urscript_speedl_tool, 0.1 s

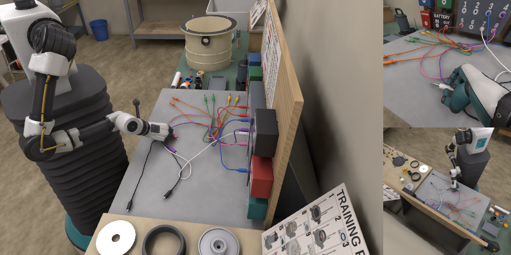R -169 793 912, 2 84 54, 100 -1 -4, 1, tips 17 34 107, 18 57 109, 6 43 66, -10 41 58, -21 40 53. Base. Camera 1583, -3 64 77, 100 5 0

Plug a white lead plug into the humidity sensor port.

speedl(in_tool([0.034, 0.000, -0.053, 0.00, 0.00, 0.00]), a=5)
rq_move(255)
set_thumb([0.000, 0.000, 0.000])
set_index([0.000, 0.000, 0.000])
set_middle([0.000, 0.010, 0.003])
set_ring([0.001, 0.007, -0.014])
set_little([0.000, 0.000, 0.000])
set_base([0.000, 0.000, 0.00])
